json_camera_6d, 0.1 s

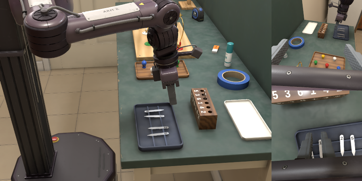R 111 24 976, 19 83 53, 1 54 -84, 16. L 96 -439 1256, 32 72 -61, -95 25 -20, 110. Camera 615, -2 -85 -53
{"right": {"position": [0.111, 0.024, 0.976], "rotation": [0.982, -0.164, -0.096, 0.008, 0.539, -0.843], "gripper": 0.016}, "left": {"position": [0.096, -0.439, 1.256], "rotation": [-0.010, -0.645, -0.764, -0.947, 0.251, -0.199], "gripper": 0.110}}

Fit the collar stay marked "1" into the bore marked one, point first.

{"right": {"position": [0.106, 0.028, 0.977], "rotation": [0.994, -0.098, -0.053, 0.008, 0.536, -0.844], "gripper": 0.016}, "left": {"position": [0.096, -0.439, 1.256], "rotation": [-0.012, -0.646, -0.763, -0.947, 0.251, -0.198], "gripper": 0.110}}
